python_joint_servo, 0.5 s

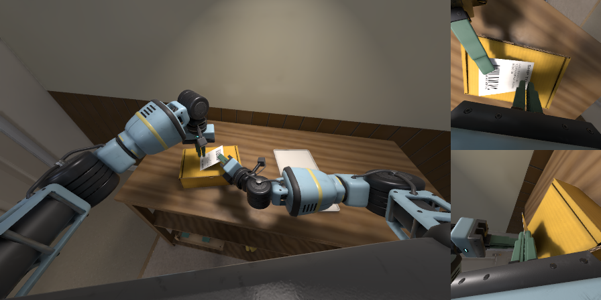R joints 77 36 -92 115 -21 -55 -27, 536 -41 129, 88 42 -23, 2 -50 -86, 0. L joints 91 7 -67 67 65 -101 52, 565 36 134, 0 0 -100, 3 100 0, 5. Torso joints 465. Base. Head -7 46. Camera 156 -9 565, 69 -8 -72, -12 -99 0
right.servo_j([1.350, 0.631, -1.614, 2.010, -0.375, -0.968, -0.473])
right.gripper.move(0.000)
left.servo_j([1.591, 0.120, -1.161, 1.164, 1.138, -1.770, 0.908])
left.gripper.move(0.005)
torso.move(0.465)
base.move(0.000, 0.000, 0.000)
head.move(-0.119, 0.800)

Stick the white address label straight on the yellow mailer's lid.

right.servo_j([1.283, 0.646, -1.616, 1.961, -0.471, -0.916, -0.422])
left.servo_j([1.522, 0.111, -1.187, 1.126, 1.087, -1.693, 0.890])
left.gripper.move(0.007)
